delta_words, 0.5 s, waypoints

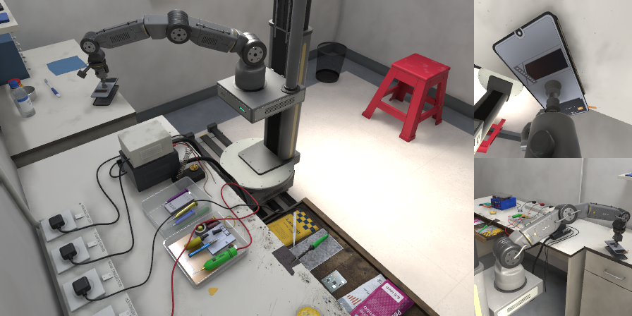R -582 778 1321, 0 100 -1, -97 0 23, 0. Base. Camera 863, -1 67 74, 100 1 0

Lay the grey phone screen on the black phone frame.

R left 3 down 37 away 2 tipaway 0 B500500500
